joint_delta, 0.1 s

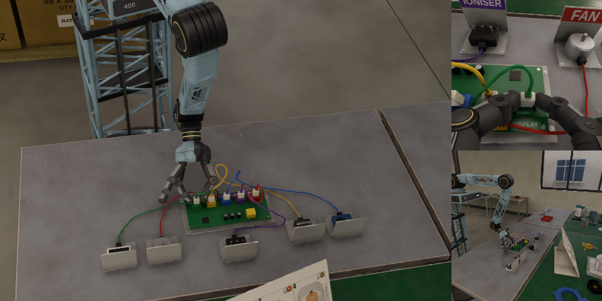R joints 1 84 6 122 19 -79 91, 613 -36 54, 76 -27 -59, -31 -95 3, 14, tips 0 -19 175, 30 105 171, 0 18 177, -30 107 170. Torso joints 779. Camera 1680 -547 1569, -59 33 -74, 45 89 4

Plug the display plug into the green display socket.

R500501500498499503500511t500493501i500517488m500505501r500517488
